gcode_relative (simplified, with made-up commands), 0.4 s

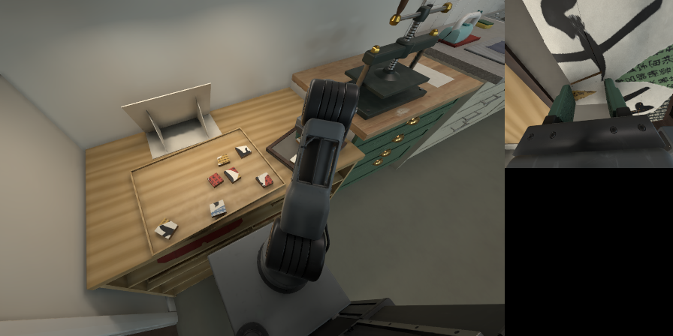R 444 -354 42, 0 0 -100, -99 -14 0, 50. Base. Head -27 54. Camera 5 133 666, 52 -27 -81, -46 -89 0

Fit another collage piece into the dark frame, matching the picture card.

G91 G1 X0.2 Y0.4 Z4.0 A0.0 B0.0 C0.0 S64.7
